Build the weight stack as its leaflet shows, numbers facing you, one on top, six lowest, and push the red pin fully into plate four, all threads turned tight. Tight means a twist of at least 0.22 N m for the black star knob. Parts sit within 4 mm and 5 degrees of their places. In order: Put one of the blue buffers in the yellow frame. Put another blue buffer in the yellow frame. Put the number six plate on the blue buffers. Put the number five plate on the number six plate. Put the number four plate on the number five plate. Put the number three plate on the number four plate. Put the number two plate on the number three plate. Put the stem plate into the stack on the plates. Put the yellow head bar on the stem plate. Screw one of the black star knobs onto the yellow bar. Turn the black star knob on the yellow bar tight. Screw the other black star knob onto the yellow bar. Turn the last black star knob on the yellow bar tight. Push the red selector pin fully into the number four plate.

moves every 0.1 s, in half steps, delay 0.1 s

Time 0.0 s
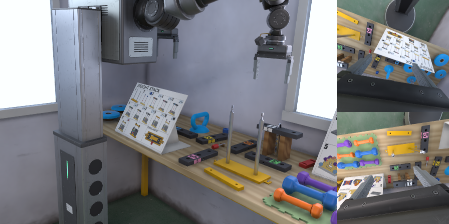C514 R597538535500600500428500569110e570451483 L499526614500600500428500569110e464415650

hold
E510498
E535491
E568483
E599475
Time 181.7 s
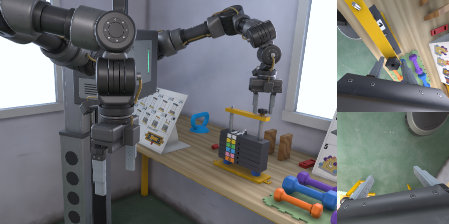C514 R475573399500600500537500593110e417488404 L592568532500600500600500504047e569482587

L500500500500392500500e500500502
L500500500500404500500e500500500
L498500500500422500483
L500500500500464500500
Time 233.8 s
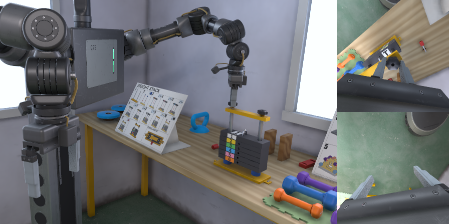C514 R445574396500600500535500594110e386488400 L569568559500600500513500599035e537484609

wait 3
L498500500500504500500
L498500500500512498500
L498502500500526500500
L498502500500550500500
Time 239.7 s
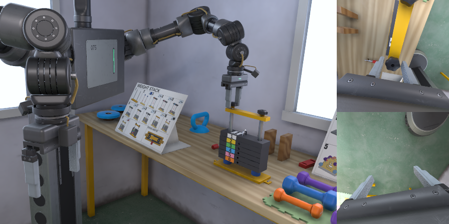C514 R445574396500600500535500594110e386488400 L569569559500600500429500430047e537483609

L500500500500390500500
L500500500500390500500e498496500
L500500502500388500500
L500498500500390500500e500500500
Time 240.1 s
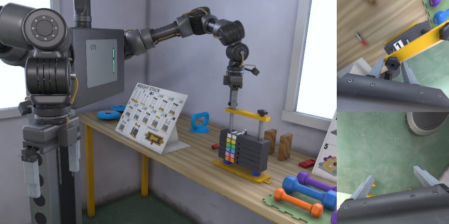C514 R445574396500600500535500594110e386488400 L569569558500600500501500400047e537483609

L498500500500390500500e498494498
L498500500500392498500
L498500500500390498500e500500500
L500500502500388500500e500500498
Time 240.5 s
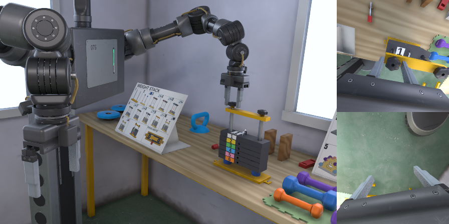C514 R445574396500600500535500594110e386488400 L569568558500600500572500431047e537483609

L502500502500388500500e498496498
L500500500500390500500e500500498
L500500500500390500500e498498500
L500500500498390500500e500500500
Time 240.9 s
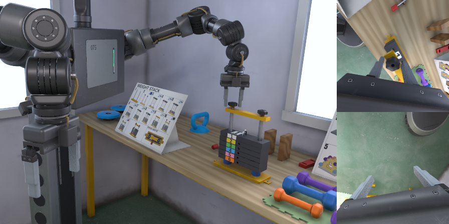C514 R445574396500600500535500594110e386488400 L569569559500600500600500504047e537483609

L500500500500390500500e498496500
L500500500500390500500e500498500
L500500500500402500500
L500500500500422500483
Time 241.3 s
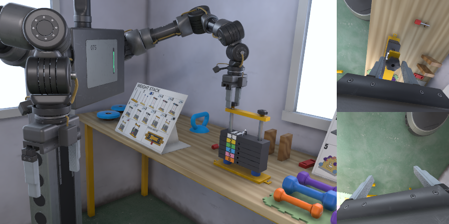C514 R445574396500600500535500594110e386488400 L569568558500600500567500574047e537482608

L500500500500464500500
L500500500500508500500
L498500500500546500500
L498500500500572500500e494486498
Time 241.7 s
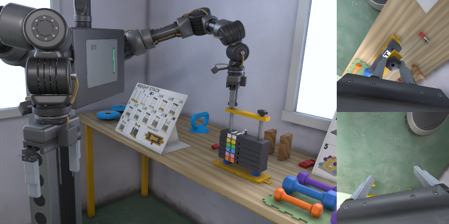C514 R445574396500600500535500594110e387488400 L570568558500600500542500591037e538484609

L498500500500594500500
L498500500500606500490e490476492
L498500500500612500500
L498500500500616500500
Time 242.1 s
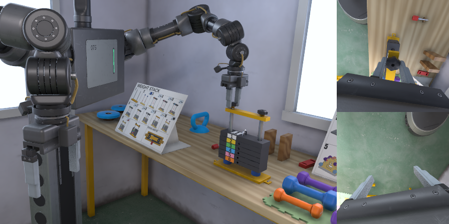C514 R445574396500600500535500594110e386488400 L569568558500600500587500548036e536481608

L498500500500616502500e498494498
L498500500500614502500e502504502
L500500500500616500500
L500500500500616500500e500502500
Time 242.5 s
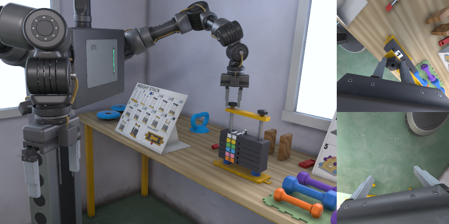C514 R445574396500600500535500594110e386488400 L569569558500600500595500468036e535479607

L500500500502614500500
L500500500502614500500e502504500
L500500500502616500500
L500498500502614502500e500502498
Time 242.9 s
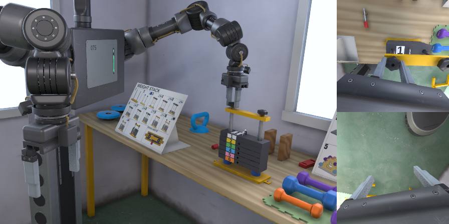C514 R445574396500600500535500594110e386488400 L569569558501600500539500408036e535479608

L500498500502616500500e502504498
L500498500502616500500
L500498500502614500500e500498496
L500498500502614500500
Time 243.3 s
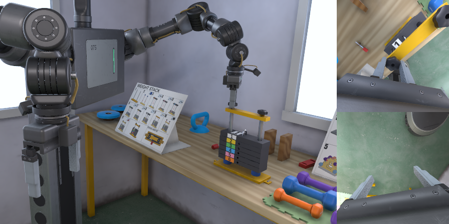C514 R445574396500600500535500594110e386488400 L569569559500600500459500409036e535479608

L500498500502614500500e500500496
L500498500502614500500
L500498500500614500500e500502500
L500498498500616500500
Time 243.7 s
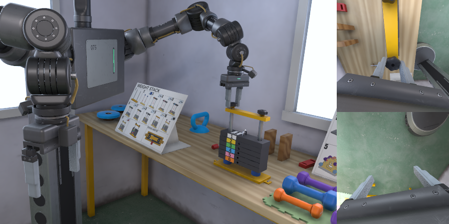C514 R445574396500600500535500594110e386488400 L569569559500600500405500469036e535478607

L500498498500616500500e502504500
L500498498500616500500
L498498498500616500500
L498498498500614500500
